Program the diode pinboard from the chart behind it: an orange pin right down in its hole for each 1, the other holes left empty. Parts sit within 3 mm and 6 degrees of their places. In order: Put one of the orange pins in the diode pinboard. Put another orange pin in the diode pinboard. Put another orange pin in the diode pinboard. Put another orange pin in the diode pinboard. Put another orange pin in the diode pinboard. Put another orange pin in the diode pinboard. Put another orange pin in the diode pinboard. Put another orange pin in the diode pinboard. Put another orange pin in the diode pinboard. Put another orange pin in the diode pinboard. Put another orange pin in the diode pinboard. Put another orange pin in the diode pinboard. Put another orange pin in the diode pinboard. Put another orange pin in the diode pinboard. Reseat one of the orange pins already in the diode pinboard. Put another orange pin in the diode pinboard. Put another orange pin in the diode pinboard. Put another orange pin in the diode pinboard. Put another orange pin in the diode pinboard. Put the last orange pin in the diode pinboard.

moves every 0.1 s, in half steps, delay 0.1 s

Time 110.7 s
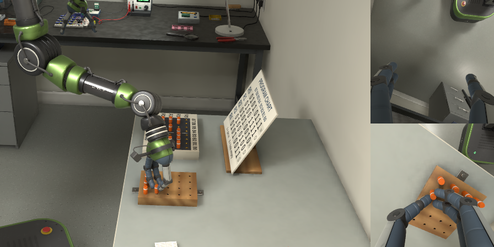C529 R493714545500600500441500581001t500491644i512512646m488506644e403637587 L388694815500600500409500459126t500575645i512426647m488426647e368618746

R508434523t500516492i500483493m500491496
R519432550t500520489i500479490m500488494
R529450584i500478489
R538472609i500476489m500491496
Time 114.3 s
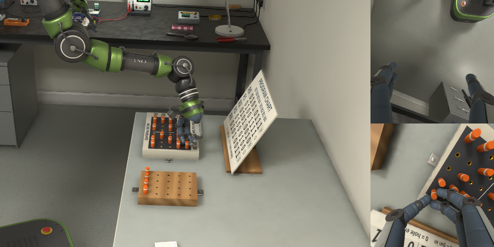C529 R515713607500600500441500581004t500489644i512517646m488503642e424631601 L388694815500600500409500459126t500575645i512426647m488426647e368618746

R443454429t500494502i500501501m500512504
R424470403i500498500
R415484390
R412496388i500498500
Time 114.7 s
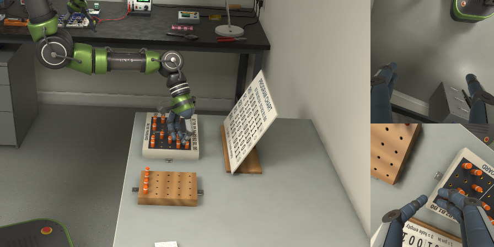C529 R506705595500600500441500581018t500482645i512519646m488515646e413635596 L387694815500600500409500459126t500575645i512426647m488426647e368618746

R412502388m500502500
R415510392
R422518401m500501500
R442526425
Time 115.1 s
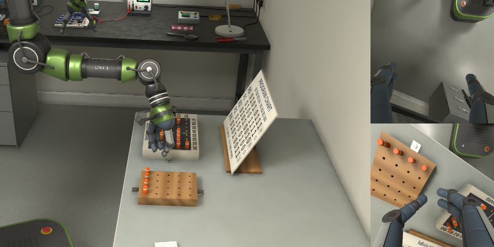C529 R491706577500600500441500581018t500482646i512517646m488517646e397638592 L388694815500600500409500459126t500575645i512426647m488426647e368618746

R461530453
R482524478
hold
hold
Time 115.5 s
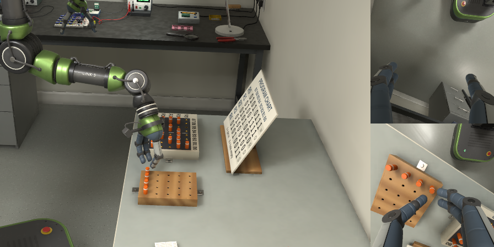C529 R485710569500600500441500581018t500482646i512517646m488517646e390638592 L388694815500600500409500458126t500575645i512426647m488426647e368618746

R498500498
hold
R498500498
R498510498
R498520498t500505500i500496500m500496500
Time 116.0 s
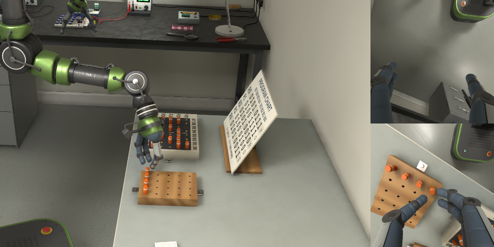C529 R485711569500600500441500581018t500482646i512517646m488517646e390638592 L388694815500600500409500459126t500575645i512426647m488426647e368618746

R498526498i500495500
R500524498t500505500m500495500
R498518498t500504500i500496500m500495500
R500510498t500505498i500497499m500497499
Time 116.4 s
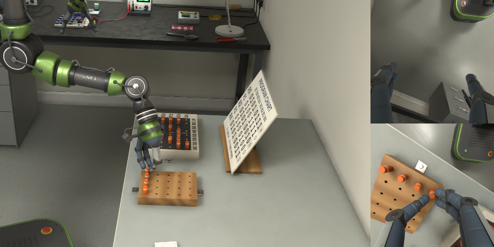C529 R485715569500600500441500581009t500487646i512513647m488513646e391638592 L388694815500600500409500459126t500575645i512426647m488426647e368618746

Rt500501500i500498500m500498500
R498500498t500503499i500498499m500499499
R498492498t500505498i500495498m500497499
R498480498t500507497i500494498m500496498
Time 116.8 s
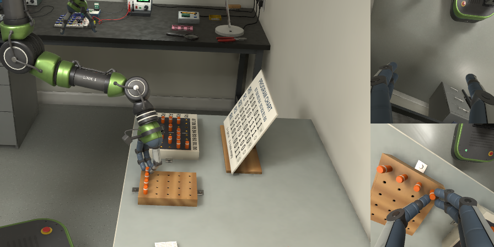C529 R485715569500600500441500581005t500489645i512512647m488511646e391638592 L388694815500600500409500459126t500575645i512426647m488426647e368618746

R500462498
R502446502t500507497i500492497m500496499
R514434520t500514494i500485494m500491497
R529432543t500521488i500479490m500486493
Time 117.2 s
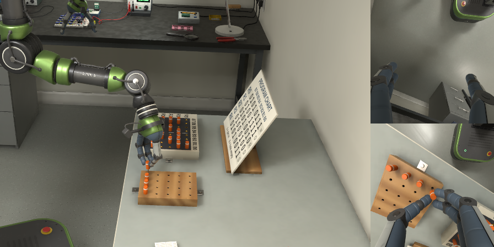C529 R485709569500600500441500581001t500491644i512512647m488507644e390638592 L388694815500600500409500459126t500575645i512426647m488426647e368618746

R550450574i500478489
R564472595t500519489i500476488m500490495
R574490611i500475488
R576496615t500517491
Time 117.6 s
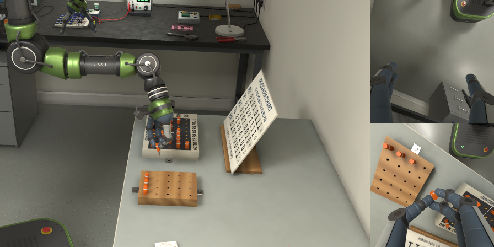C529 R493701582500600500441500581000t500494643i512513647m488500642e395638592 L388694815500600500409500459126t500575645i512426647m488426647e368618746

R578498615
R574500613
R571508606
R564520597
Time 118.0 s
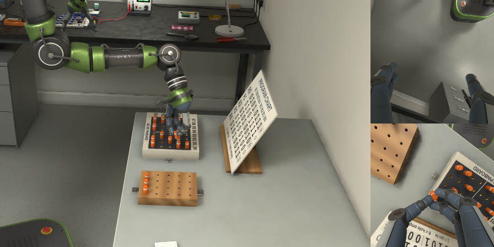C529 R507701602500600499441500581000t500494643i512513647m488500642e411636596 L388694815500600500409500459126t500575645i512426647m488426647e368618746

R547530569
R528534541
R510526515
Rt500517491i500474487
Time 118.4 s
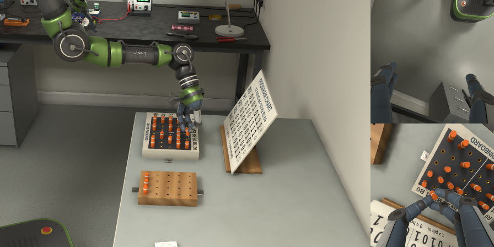C529 R515706614500600499441500581000t500494643i512513647m488500642e423631602 L388694815500600500409500459126t500575645i512426647m488426647e368618746

hold
hold
hold
R492508501
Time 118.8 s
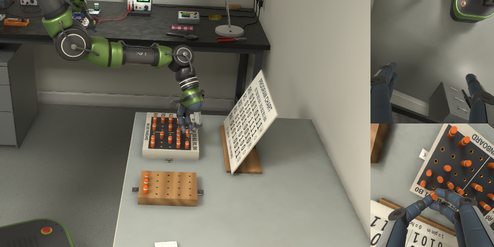C529 R515707614500600500441500581000t500494643i512513647m488500642e424631603 L387694815500600500409500458126t500575645i512426647m488426647e368618746

R484514502
R484520502t500516492i500474486
R490522499
R500524496
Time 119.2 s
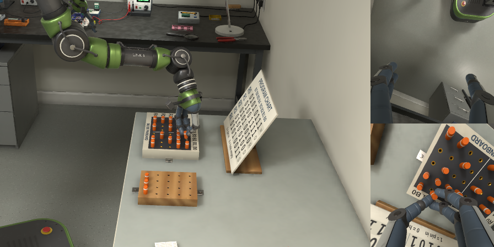C529 R513710615500600500441500581000t500494643i512513647m488500642e423631603 L388694815500600500409500459126t500575645i512426647m488426647e368618746

R507528493
R509532493
R509534493
R505530494
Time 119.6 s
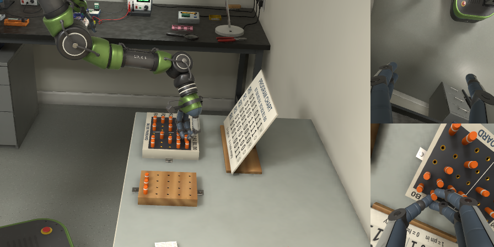C529 R514714614500600500441500581000t500493643i512512646m488499642e425630603 L387694815500600500409500458126t500575645i512426647m488426647e368618746

R503520494t500513494i500480491m500495497
R498510496t500505498i500493498m500498499
R498504496t500499500i500500501m500501500
R498500498t500498500i500502501m500502500
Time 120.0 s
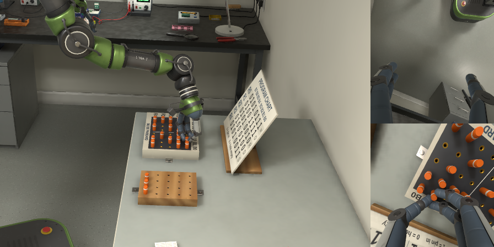C529 R515715614500600500441500581000t500493643i512513645m488500642e427629604 L387694815500600500409500459126t500575645i512426647m488426647e368618746

R498492498t500497500i500503501m500503500
R496470498t500496500i500504500m500504500
R491452489t500493501i500505500m500511503
R474446459t500493502i500505500m500512504
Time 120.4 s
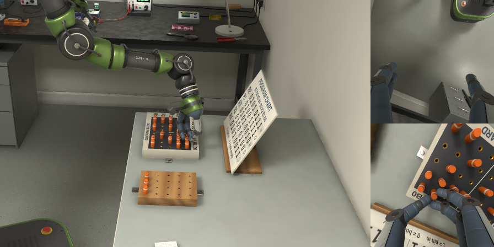C529 R515713614500600500441500581004t500489644i512517646m488503642e426630603 L388694815500600500409500459126t500575645i512426647m488426647e368618746

R456452423i500501500m500511503
R439470393t500497501i500498500m500508502
R433484378t500498500
R429496374i500498500m500503501
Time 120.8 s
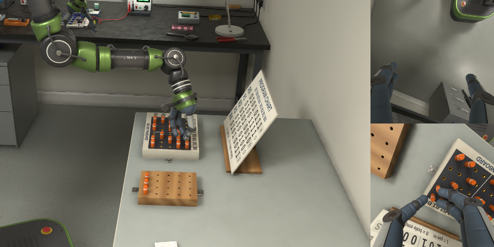C529 R507705601500600500441500581017t500483645i512519646m488515646e415634598 L387694815500600500409500459126t500575645i512426647m488426647e368618746

R429500374t500499500
R429500376
R429502376
R431508380
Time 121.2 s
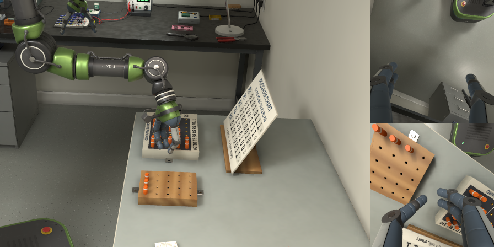C529 R496705580500600500441500581018t500482645i512517646m488517646e401638592 L388694815500600500409500459126t500575645i512426647m488426647e368618746

R436518388
R453528416
R470532446
R487524474
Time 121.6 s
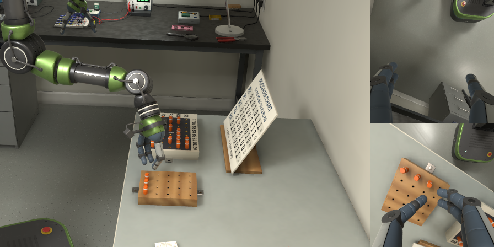C529 R486708563500600501441499581018t500482645i512517646m488517646e392638592 L388694815500600500409500458126t500575645i512426647m488426647e368618746

hold
hold
hold
hold
R498510500
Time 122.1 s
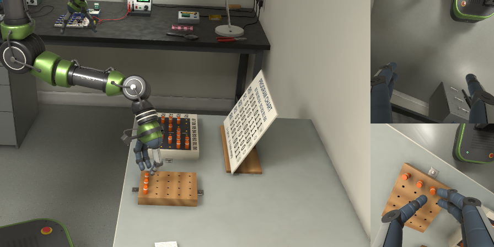C529 R485711561500600500441500581018t500482645i512517646m488517646e391638592 L388694815500600500409500459126t500575645i512426647m488426647e368618746

R498520500t500504500i500496500m500497500
R498526500m500496500
R500524500t500505500i500495500m500496500
R500518498t500504500i500495500m500496500
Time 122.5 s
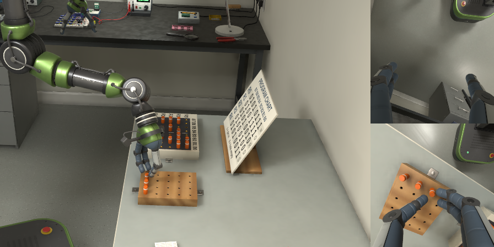C529 R484713561500600500441500581014t500484645i512515646m488515646e392638592 L388694815500600500409500459126t500575645i512426647m488426647e368618746

Rt500503499i500498499m500498499
R498504498t500508497i500494498m500494498
Rt500512494i500491496m500491496
R498492498t500511495m500492497
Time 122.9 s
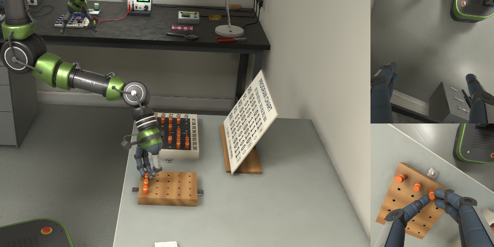C529 R485716561500600500441500581006t500488645i512512646m488511646e392638591 L388694815500600500409500459126t500575645i512426647m488426647e368618746

R498480498t500508496i500490496
R498460498t500507498i500489496
R502444502t500509496i500487495m500497499
R512434523t500516491i500481491m500492496
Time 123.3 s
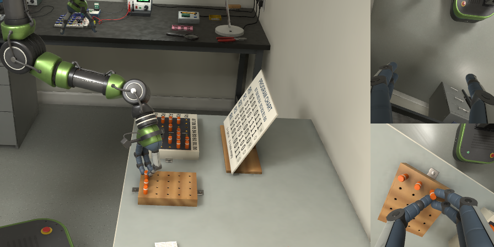C529 R485713561500600500441500581000t500491643i512512646m488504643e391638592 L388694815500600500409500459126t500575645i512426647m488426647e368618746

R525434549t500518490i500479490m500490496
R540450581i500478490m500491496
R553472604i500477489
R559490619
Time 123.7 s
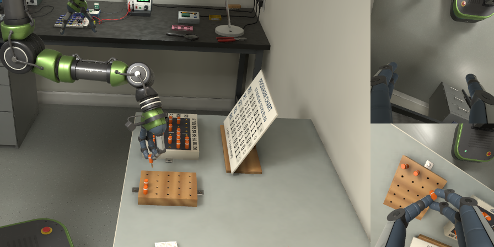C529 R488702568500600500441500581000t500493642i512513646m488500641e392638592 L388694815500600500409500459126t500575645i512426647m488426647e368618746

R563498624
R563498624
R563498624
R561498625
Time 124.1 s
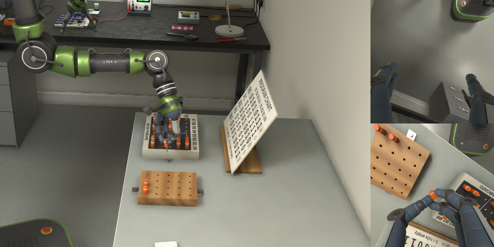C529 R499701589500600499441500581000t500493642i512513646m488500641e403637593 L388694815500600500409500459126t500575645i512426647m488426647e368618746

R561500623
R558510619
R553520606
R538532577t500516492i500476488
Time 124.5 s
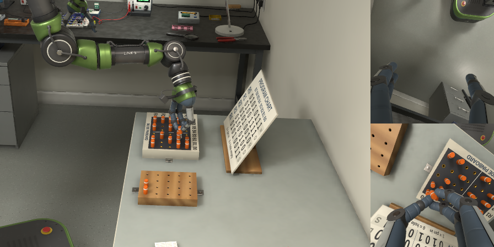C529 R510701610500600499441500581000t500493642i512513646m488500641e417634600 L388694815500600500409500459126t500575645i512426647m488426647e368618746

R521534545
R508526517
hold
hold
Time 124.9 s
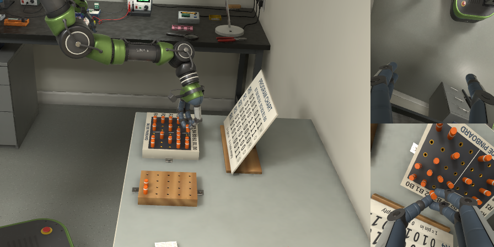C529 R515707621500600500441500581000t500493642i512512646m488500641e426630606 L388694815500600500409500459126t500575645i512426647m488426647e368618746

hold
hold
R492506501
R483514504
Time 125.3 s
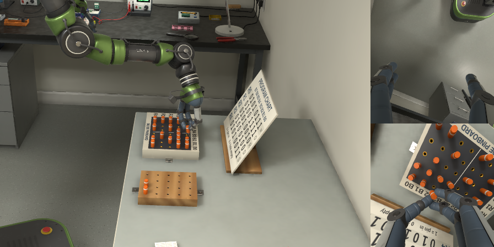C529 R515707621500600500441500581000t500493642i512512646m488500641e426630606 L388694815500600500409500458126t500575645i512426647m488426647e368618746

R483520504
R490520501t500515493i500475487
R500524496
R507528493
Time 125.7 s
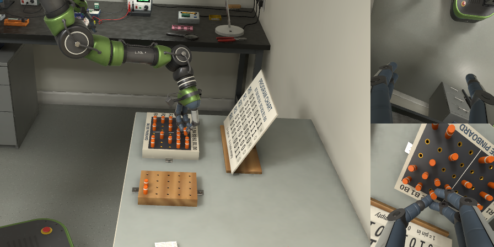C529 R513711622500600500441500581000t500493643i512512646m488500641e425630606 L388694815500600500409500459126t500575645i512426647m488426647e368618746

R509530493
R507534493
R503528494
R501520494t500513495i500481492m500495498
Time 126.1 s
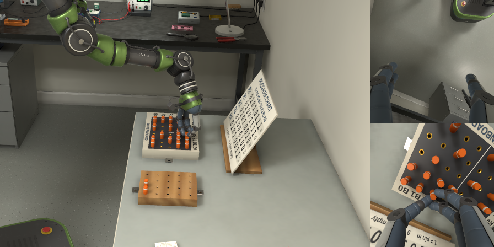C529 R514715621500600500441500581000t500492643i512511645m488499641e428629607 L387694815500600500409500458126t500575645i512426647m488426647e368618746

R498510496t500504498i500493498m500499499
R498504496t500499500i500501501m500501500
R498500498t500498500i500502501m500502500
R498492498t500497500i500503500m500503500
